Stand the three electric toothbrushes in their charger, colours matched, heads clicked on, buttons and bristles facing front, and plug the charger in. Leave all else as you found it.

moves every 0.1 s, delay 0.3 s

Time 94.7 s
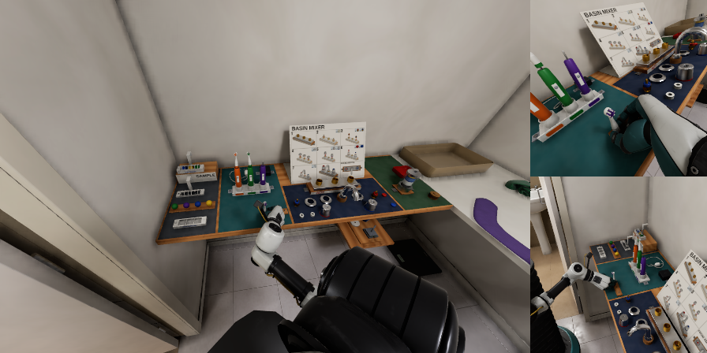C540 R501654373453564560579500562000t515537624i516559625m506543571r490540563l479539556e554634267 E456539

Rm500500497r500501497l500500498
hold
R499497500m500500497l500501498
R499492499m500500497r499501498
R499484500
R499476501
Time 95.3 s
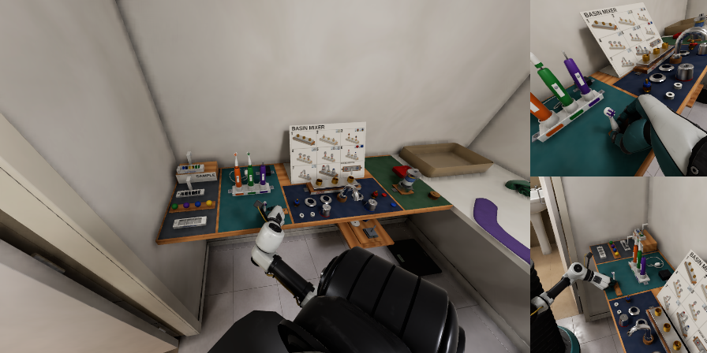C540 R501654373453564560579500562000t515537624i516559625m506544566r490541558l479540553e554634267 E456539

R499470505m500501499r500502499l500501500
R497467515
R496466526
R496466532500501500500
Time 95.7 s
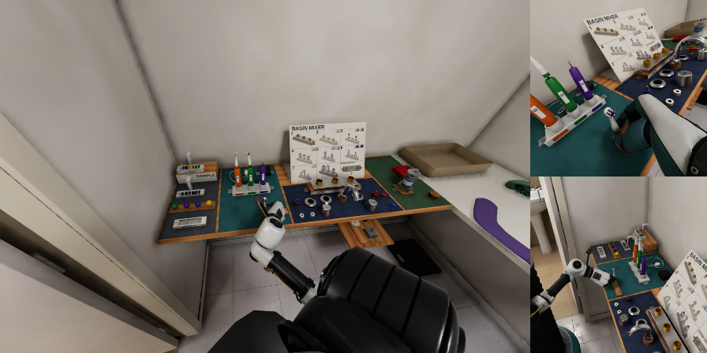C540 R501646374453565560579500562000t515537624i516559625m507544563r490541556l478541551e555634269 E456539

R496465534
R496464535
R496464534
R497462533
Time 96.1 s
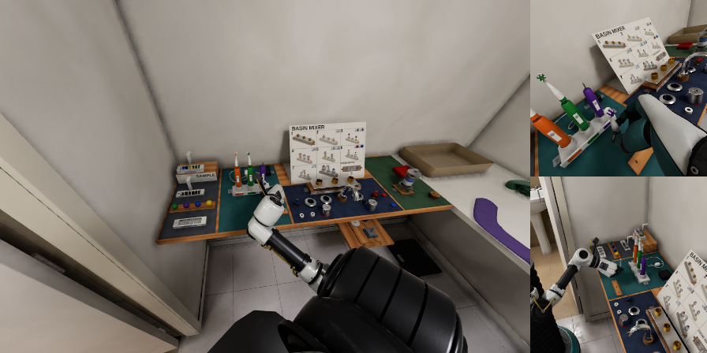C540 R500632385453564561579500561000t515537624i516559625m507545563r490543556l478542551e554632283 E456539

R497463530
R498472532
R499485533
R500494527
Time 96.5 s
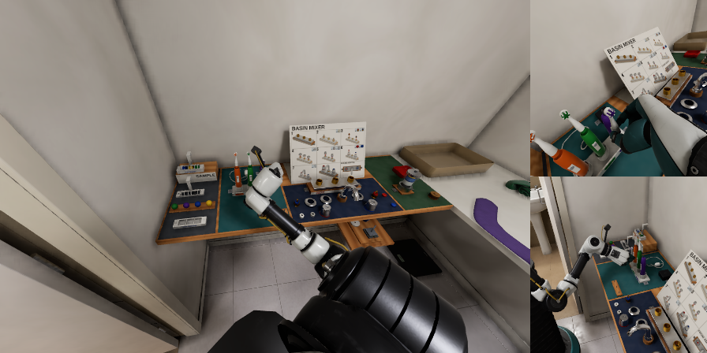C540 R499617400453565561579500561000t515537624i516559625m507545563r490543556l478542551e550625301 E456539

R500499517
R500500508
hold
hold
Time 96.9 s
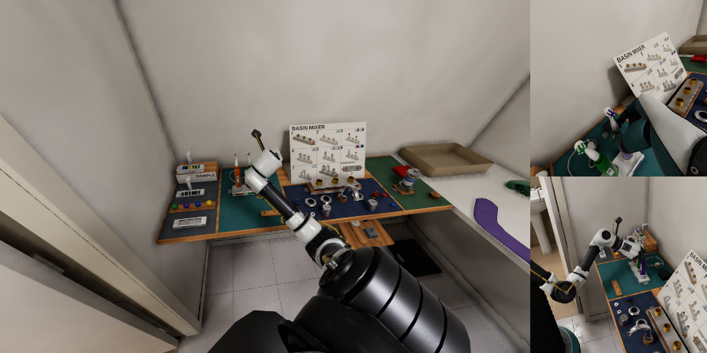C540 R499611413453565560579500561000t515537624i516559625m507545563r490543556l478542551e545620312 E456539

hold
hold
R500498498
R500497497
